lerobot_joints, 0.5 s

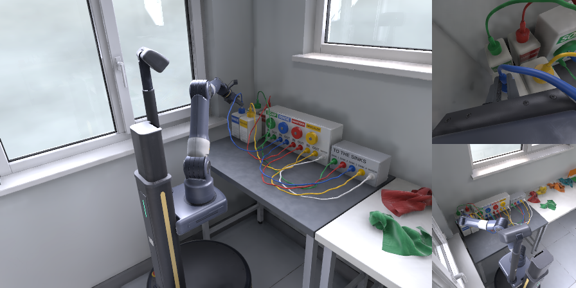R joints -41 32 63 -41 56 -117, 601 312 220, 74 -9 -67, -12 -99 -1, 14. Torso joints 369. Base. Camera -585 -1111 812, 51 75 -42, 81 -59 -6
{"j1.pos": -41.2, "j2.pos": 32.0, "j3.pos": 62.8, "j4.pos": -41.2, "j5.pos": 56.5, "j6.pos": -117.2, "grip.pos": 13, "t1.pos": 368.9, "forward.pos": 0.0, "left.pos": 0.0, "turn_left.pos": 0.0}

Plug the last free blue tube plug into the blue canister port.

{"j1.pos": -41.2, "j2.pos": 32.5, "j3.pos": 63.6, "j4.pos": -41.2, "j5.pos": 55.8, "j6.pos": -116.6, "grip.pos": 0, "t1.pos": 368.8, "forward.pos": -0.2, "left.pos": 0.0, "turn_left.pos": 0.0}
